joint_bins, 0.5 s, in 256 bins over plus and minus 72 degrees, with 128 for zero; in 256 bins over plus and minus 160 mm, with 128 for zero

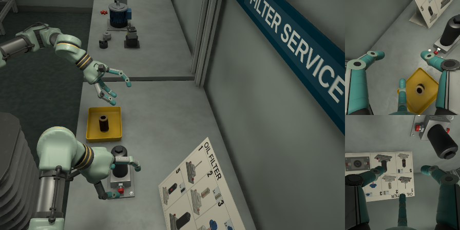R joints 81 41 -63 126 -156 118 153, 524 -148 253, 56 15 -81, 33 86 39, 89, tips 0 -52 146, 46 26 146, -46 26 147. L joints 73 62 -60 129 -142 82 -71, 533 227 252, 68 -30 -67, -41 -91 0, 89, tips 0 53 147, 45 -26 147, -45 -27 147. Torso joints 350. Base. Camera 521 -607 931, 20 70 -68, 98 -19 10

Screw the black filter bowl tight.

118 141 134 136 126 111 122 161 128 128 128 128 128 128 128 128 128 128 128 128 128 128 128 128 161 128 128 128 128 128 128 128 128 128 128 128 128 128
